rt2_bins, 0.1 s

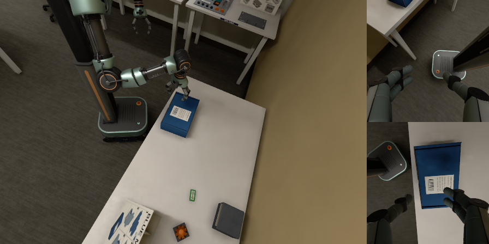R 416 -367 1011, 0 0 -100, 89 -46 0, 61, tips 0 -39 146, 12 39 147, -12 39 147. L 234 217 978, 9 -52 -85, -100 -5 -8, 59, tips 0 39 145, 12 -38 147, -12 -38 146. Base. Camera 279 -949 1753, 18 47 -86, 98 -12 14

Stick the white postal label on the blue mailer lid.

0 131 126 121 127 125 128 132 128 128 128 128 128 128 128 128 128 128 128 128 128 128 128 134 128 128 128 128 128 128 128 128 128 128 128 128
